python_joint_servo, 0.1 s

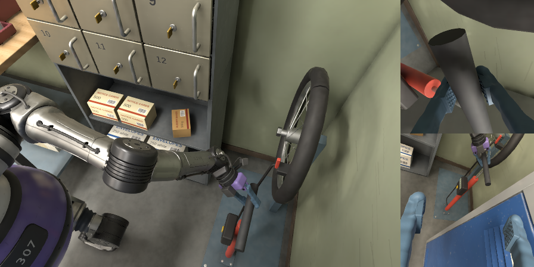R joints 25 17 -13 135 63 -93 149, 397 -73 894, 31 79 -53, 94 -19 28, 100. L joints 93 -11 139 80 143 54 -24, 656 357 660, 75 -19 -63, 64 0 76, 22. Torso joints 79. Camera 590 16 1492, -18 54 -82, 95 32 0
right.servo_j([0.431, 0.289, -0.234, 2.351, 1.103, -1.629, 2.600])
right.gripper.move(0.100)
left.servo_j([1.619, -0.187, 2.421, 1.392, 2.495, 0.942, -0.426])
left.gripper.move(0.022)
torso.move(0.079)

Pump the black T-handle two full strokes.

right.servo_j([0.445, 0.284, -0.241, 2.336, 1.102, -1.633, 2.604])
left.servo_j([1.555, -0.179, 2.417, 1.326, 2.494, 0.892, -0.403])
left.gripper.move(0.000)
torso.move(0.076)
